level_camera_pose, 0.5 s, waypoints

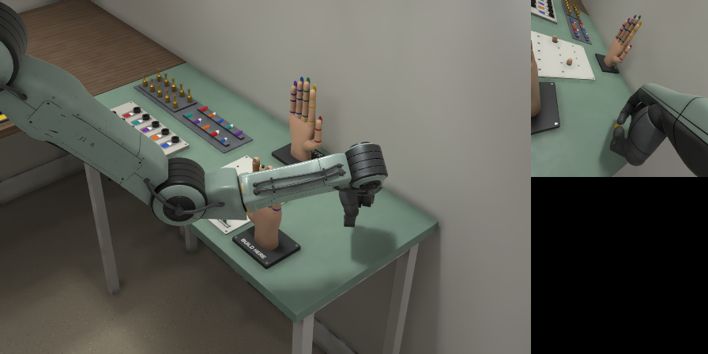R 183 991 1164, 0 100 0, 15 0 99, 0, tips 22 42 129, 25 67 130, 8 53 78, -13 50 69. Base. Camera 1066, 0 60 80, 100 0 0
R546748541500600500515500599000t500500500i500500500m500500500r500500500 B500500500

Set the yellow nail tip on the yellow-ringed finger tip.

R546743541500600500515500599000t500503498i500497499
